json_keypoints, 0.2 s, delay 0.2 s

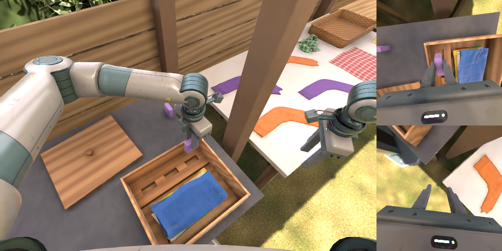R 395 -383 208, 0 0 -100, 95 -30 0, 50. L 473 -14 165, 1 0 -100, -80 -60 -1, 22. Base. Head 0 54. Camera 128 -3 756, 58 0 -81, 0 -100 0
{"right": {"points": [394.6, -382.4, 327.9, 361.5, -372.1, 207.8, 428.0, -393.3, 207.9]}, "left": {"points": [471.8, -14.8, 285.3, 456.0, -26.7, 165.1, 489.3, -1.8, 165.4]}, "base": [0.0, 0.0, 0.000], "head": [0.000, 0.948]}

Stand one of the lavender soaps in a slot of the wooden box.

{"right": {"points": [394.6, -382.3, 327.8, 361.5, -372.0, 207.7, 428.0, -393.2, 207.8]}, "left": {"points": [464.0, -16.1, 225.5, 448.2, -26.5, 105.5, 479.2, -5.0, 105.5]}, "base": [-0.1, -0.1, 0.000], "head": [-0.002, 0.949]}
